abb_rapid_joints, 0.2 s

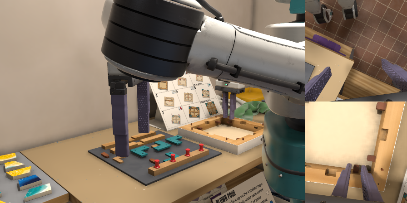R joints 78 105 -94 77 -84 75 -85, 235 -707 58, 0 -1 -100, 83 -56 0, 24. L joints 108 40 -89 109 107 -97 71, 405 151 241, 0 0 -100, 0 100 0, 128. Torso joints 353. Base. Camera 206 727 458, 26 -94 -23, -97 -26 -2
T_ROB_R: MoveAbsJ [77.6,104.9,-93.6,77.0,-83.8,75.4,-84.9], vmax, fine, tool0;
T_ROB_R: g_MoveTo 24.4;
T_ROB_L: MoveAbsJ [108.3,39.9,-89.1,109.2,107.5,-97.2,70.5], vmax, fine, tool0;
T_ROB_L: g_MoveTo 128.0;
Set_torso [352.8];
Set_base [0.0,0.0,0.0];

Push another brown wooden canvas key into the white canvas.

T_ROB_R: MoveAbsJ [82.6,107.2,-93.0,83.8,-87.3,80.2,-79.7], vmax, fine, tool0;
T_ROB_L: MoveAbsJ [108.0,40.0,-89.3,109.4,107.2,-96.9,70.6], vmax, fine, tool0;
Set_torso [355.7];
Set_base [-0.1,0.1,0.0];
